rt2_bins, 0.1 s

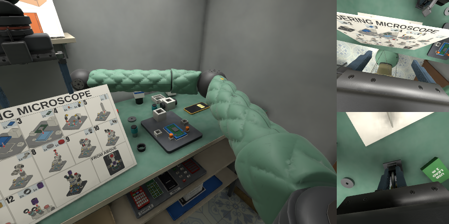R 801 -118 860, -4 0 -100, 8 100 0, 17. L 575 -2 1133, 0 0 -100, 0 -100 0, 110. Base. Camera 137 -52 1289, 70 -49 -52, -57 -82 1

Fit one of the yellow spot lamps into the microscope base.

0 128 128 130 128 128 128 233 128 128 128 128 128 128 0 128 128 128
